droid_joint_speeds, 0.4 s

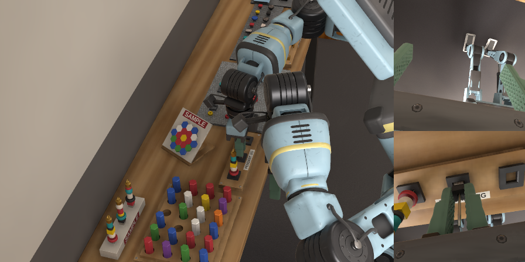R joints 126 9 -100 83 -83 81 -109, 517 11 867, -1 0 -100, 4 -100 -1, 14. L joints 149 65 -81 124 -58 111 -114, 355 293 1093, 0 0 -100, 0 -100 0, 110. Torso joints 360. Base. Camera 187 1230 2040, 26 -71 -66, -95 -30 -5

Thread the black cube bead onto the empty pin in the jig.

[-0.01, 0.00, -0.01, 0.00, -0.01, -0.01, 0.00, 0.78, 0.00, 0.00, 0.00, 0.00, 0.00, 0.00, 0.00, 0.00, 0.000, 0.000, 0.000, 0.000]
